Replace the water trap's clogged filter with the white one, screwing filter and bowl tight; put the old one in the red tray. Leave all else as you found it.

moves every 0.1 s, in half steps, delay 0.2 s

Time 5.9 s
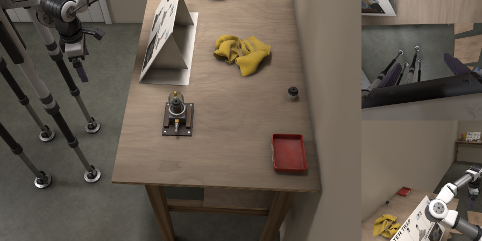C555 R405717459500600500512499401110e447681535

hold
R500496500
R500486500e500486500
R500474500e500472500
R500462500e500462500
R500452500e499456498
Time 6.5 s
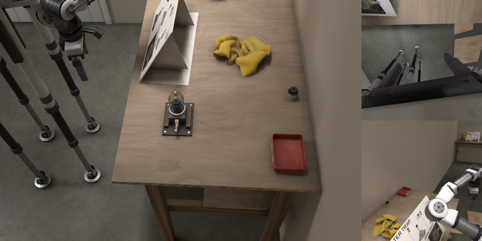C555 R405715459500600500512499401110e447680535

R500448500e499454498
R500452500e499454498
R500458500e500456500
R500456500e500456500
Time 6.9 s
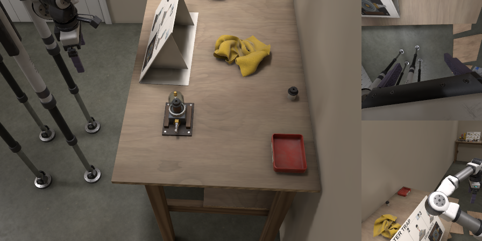C555 R405703459500600500512499401110e447668535

R500456500e500456500
R500454500e500456500
R500458500e500456500
R500458500e500456500
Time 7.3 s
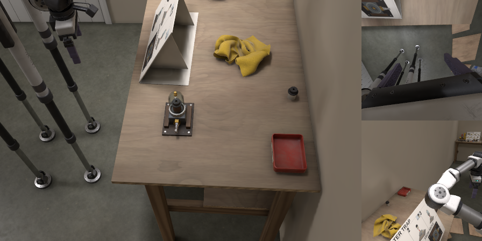C555 R405695459500600500512499401110e447661535

R500456500e500456500
R500456500e500456500
R500462500e500458500
R500472500e503464500
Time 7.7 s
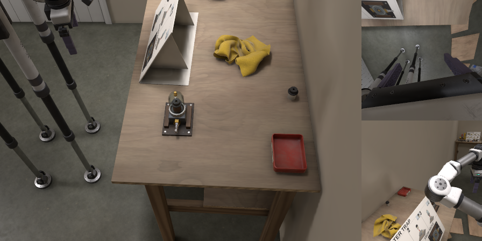C555 R405684459500600500512499401110e447649535

R500482500e503478500
R500494500
R500500500
hold
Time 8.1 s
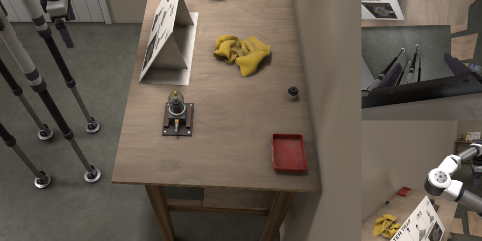C555 R405680459500600500512499401110e448644535

hold
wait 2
B501497499
B502492498
B504488497
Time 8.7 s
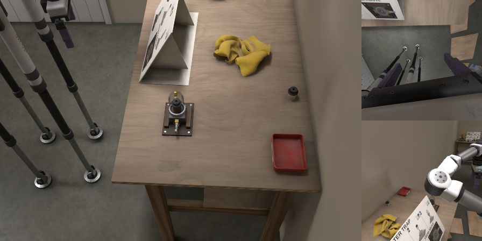C555 R405680459500600500512499401110e447644535

B505484497
B507480496
B508476495
B508473494
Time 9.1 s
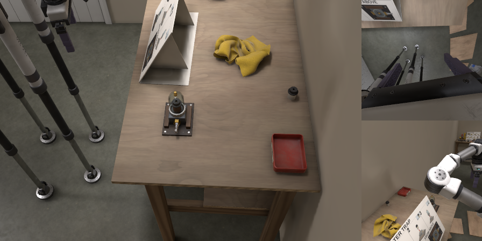C555 R407680452500600499511499401110e451644527

B509470493
B510467492
B511464492
B512462491
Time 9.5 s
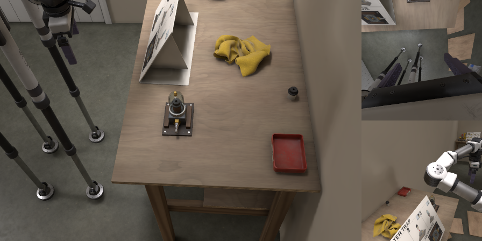C555 R410680439500600499509499400110e456644512

B513460491
B513459491
B513457491
B513456490
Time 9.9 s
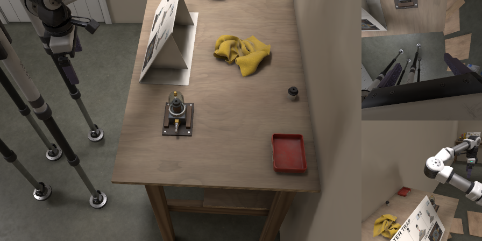C555 R415680420500600499507499400110e463644491

B514456490
B514456490
B514456490
B513457490
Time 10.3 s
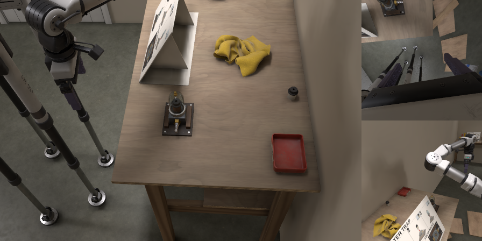C555 R420680398500600500504500400110e470644468

B513458490
B512459491
B512461491
B511464492
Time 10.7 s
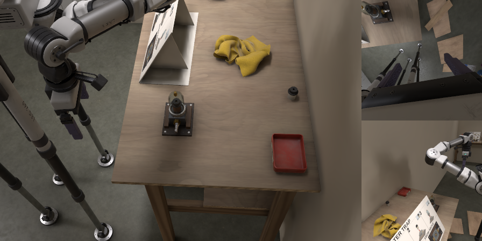C555 R424680377500600500501500400110e476644445

B511467492
B510470493
B509473494
B507476495
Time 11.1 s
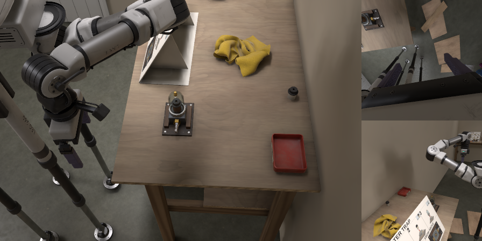C555 R427680359500600500498500400110e480644427

B506479495
B505483496
B504487497
B503492498
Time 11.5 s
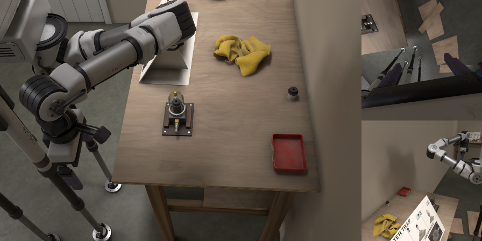C555 R428680347500600500497500400110e482644416

B502496499
hold
hold
hold
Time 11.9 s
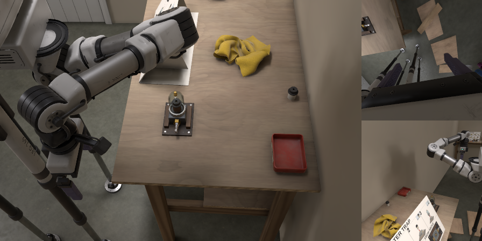C555 R429680344500600500496500400110e483644413

hold
hold
R504502501
R511504503
R520508506e501498521
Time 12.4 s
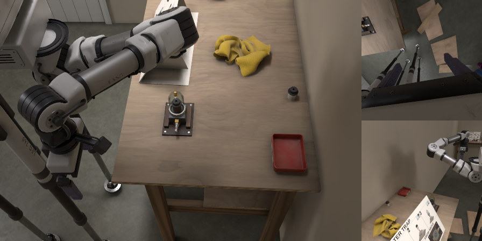C555 R429680344500600499496499400110e483644413

R530512510500502500500e501496535
R540516514e503498545
R548518520e503500554
R556522526500502497500e500498562
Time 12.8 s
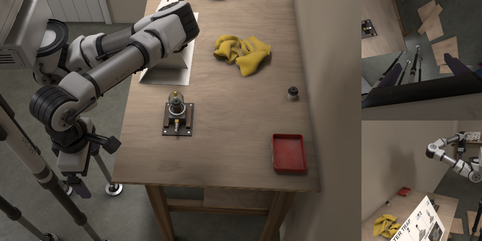C555 R434682346500600500495500400110e484644417

R563526533500504497500e495498572
R568528540e491498582
R573532549500504500500e485500588
R573534557501504499500e481500592
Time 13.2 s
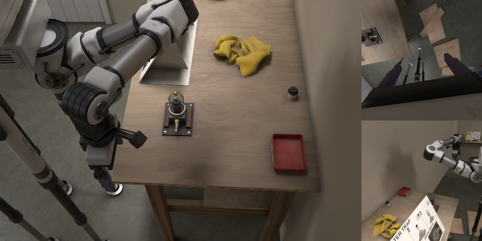C555 R447687352501600499494500400110e484644431

R573536565501504499500e473498595
R573536574501504499500e464498597
R569538584501506499500e456498600
R563538589500506500500e447498600
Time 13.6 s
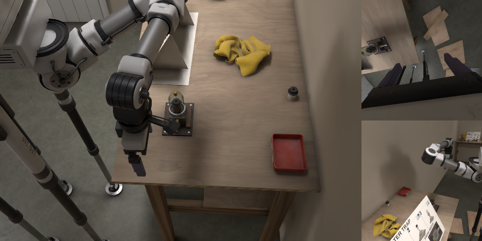C555 R465696367502600500490500400110e477644456

R557538595501506501500e441498594
R549538601503506500500e434498590
R539538602501504499500e427498583
R531536602500504500500e423498579
